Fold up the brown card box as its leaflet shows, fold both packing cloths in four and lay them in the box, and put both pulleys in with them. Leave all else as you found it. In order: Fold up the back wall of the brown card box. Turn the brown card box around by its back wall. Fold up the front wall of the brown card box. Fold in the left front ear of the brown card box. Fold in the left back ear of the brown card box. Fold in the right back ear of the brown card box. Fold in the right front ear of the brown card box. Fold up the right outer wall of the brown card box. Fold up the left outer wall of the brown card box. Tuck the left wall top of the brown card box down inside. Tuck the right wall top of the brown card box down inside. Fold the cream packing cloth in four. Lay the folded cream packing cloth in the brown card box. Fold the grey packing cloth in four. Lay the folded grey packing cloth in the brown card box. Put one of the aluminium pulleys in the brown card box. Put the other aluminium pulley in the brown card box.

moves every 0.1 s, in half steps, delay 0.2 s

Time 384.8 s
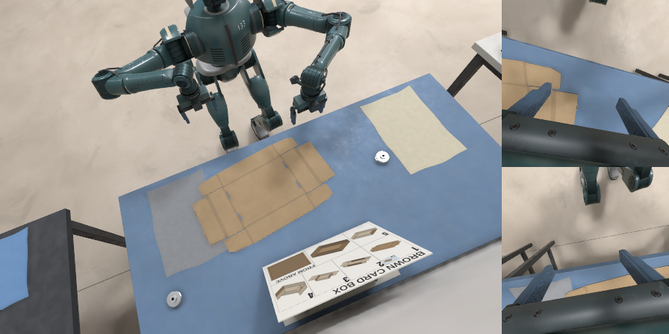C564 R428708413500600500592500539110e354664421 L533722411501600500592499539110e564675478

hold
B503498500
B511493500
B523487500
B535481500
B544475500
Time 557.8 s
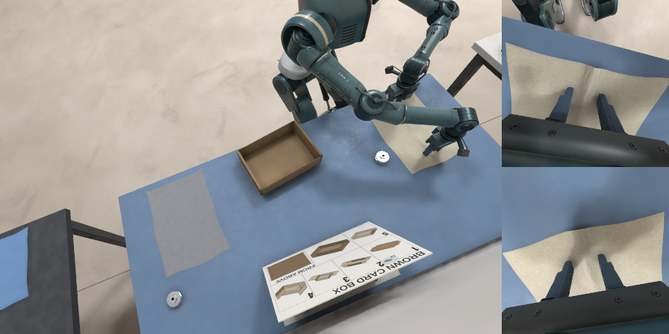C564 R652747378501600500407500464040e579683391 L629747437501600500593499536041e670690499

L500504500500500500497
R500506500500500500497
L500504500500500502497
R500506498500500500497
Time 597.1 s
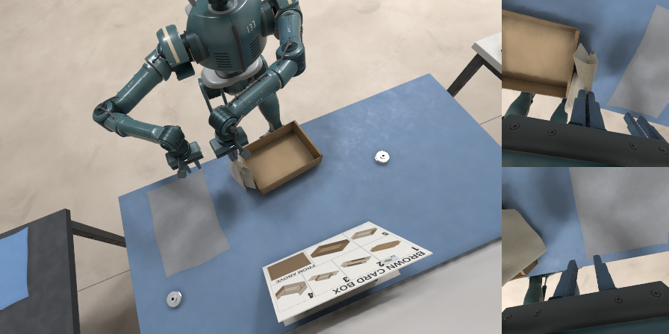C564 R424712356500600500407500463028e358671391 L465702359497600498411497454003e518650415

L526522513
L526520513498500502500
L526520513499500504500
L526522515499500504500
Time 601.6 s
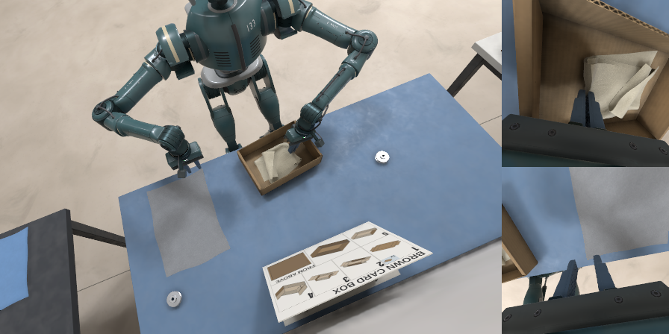C564 R424712356500600500407500463028e358670391 L515742385470594484416466457003e580673448

L483478492503500495500
L481474491503500495500
L481472491503500494500
L481470491503502494500
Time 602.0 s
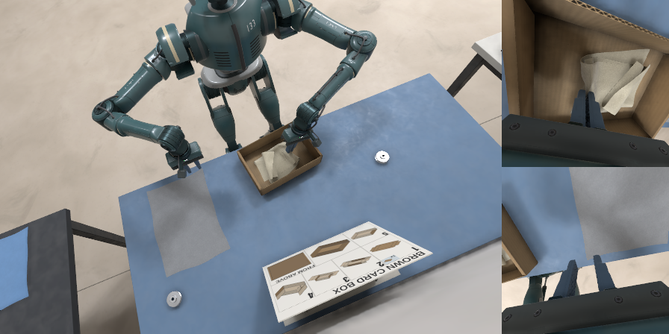C564 R424712356500600500407500463028e358670391 L512738383473595486415470456003e577671444

L479468491503502494500
L480466489503500494500
L481468491503500494500
L483466490503500494500
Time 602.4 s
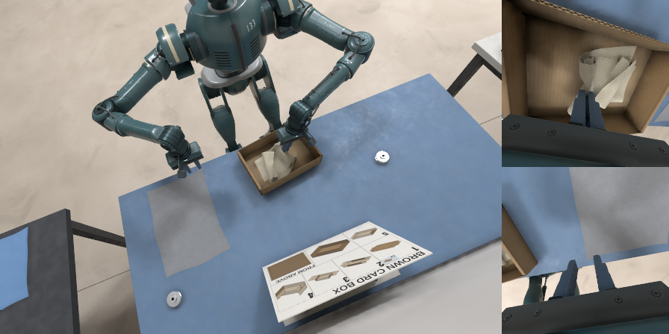C564 R424712356500600500407500463028e358670391 L508732381478597489414475456003e573667439

L483466492503500494500
L481466493503500494500
L483466492503500494500
L483466490503500494500e477470481
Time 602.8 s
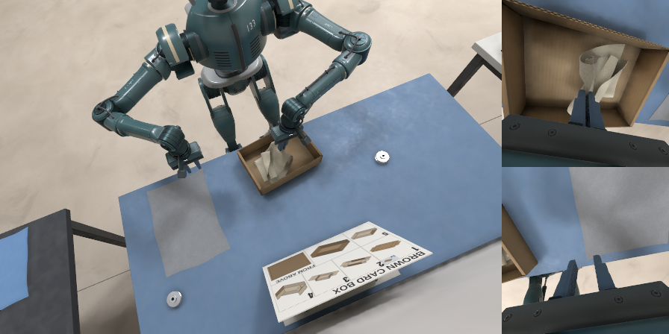C564 R424712356500600500407500463028e358670391 L504724379482598491413480455003e569662434

L483466490503500494500
L483466492503500494500
L483464492503500495500
L485466492503500495500
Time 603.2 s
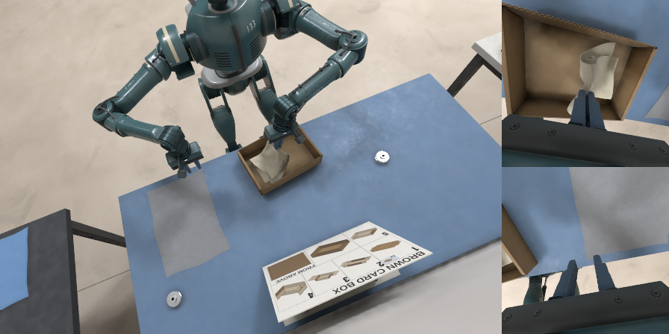C564 R424712356500600500407500463028e358670391 L500717377487599493412485455003e564657430

L485464492503500494500
L485464492503500494500
L483464492503500494500
L483466492
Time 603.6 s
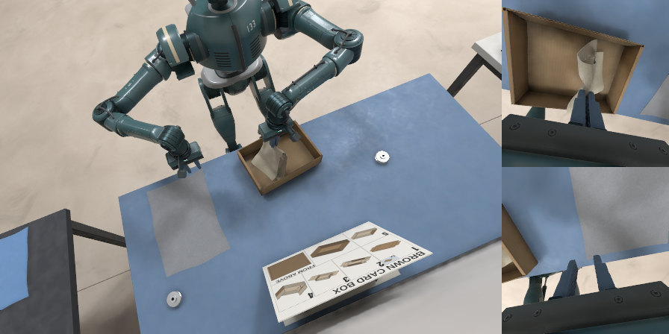C564 R424712356500600500407500463028e358670391 L497710375491600496412490454003e559653427

L481470491503500495500
L476472489503500494500
L472476486503500494500
L470482484501500494500
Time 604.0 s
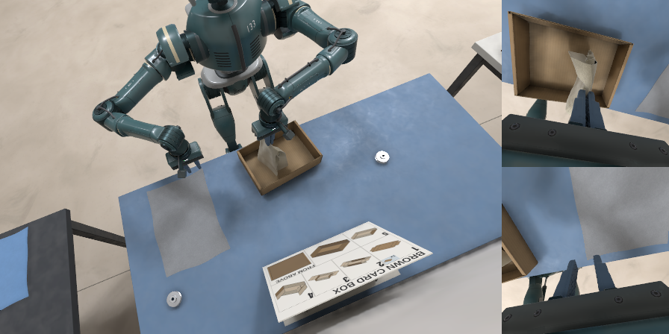C564 R424712356500600500407500463028e358670391 L493703373495600498411495454003e552649424

L468486484501500496500e455484482
L468490484501500496500
L465494483501500496500
L465500481
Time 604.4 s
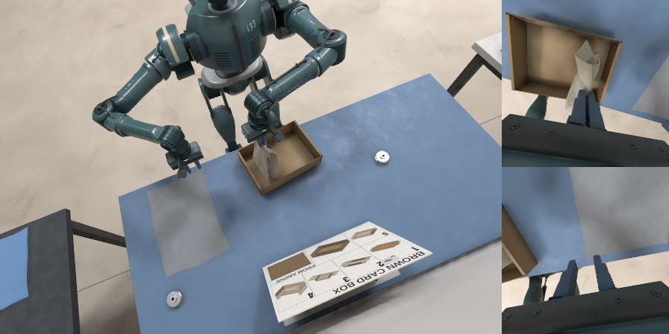C564 R424712356500600500407500463028e358670391 L486700370499600499411499454003e543646420

L465500481
L465502483
L466502484
L468504484
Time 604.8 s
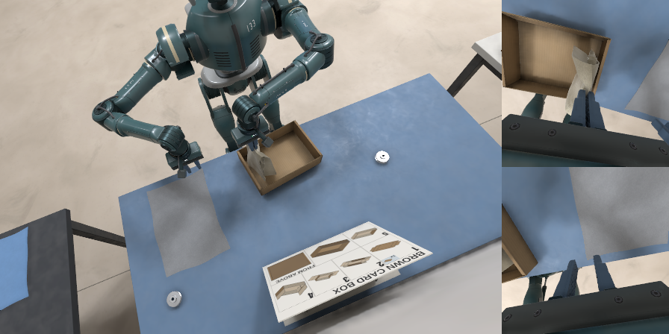C564 R424712357500600500407500463028e358670391 L479700366500600500411500454003e534647417

L474504485
L478506489
L483504492
L487504494
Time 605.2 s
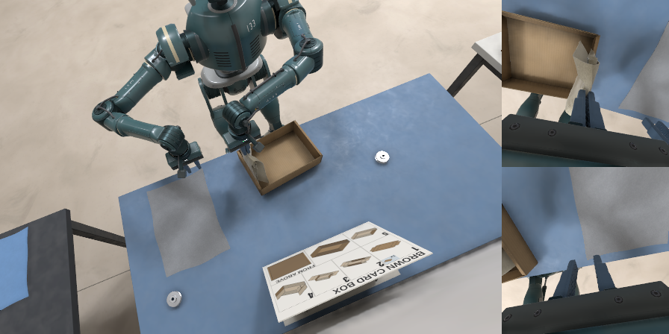C564 R424712356500600500407500463028e358670391 L473701363500600500411500454003e527648416

hold
hold
hold
hold
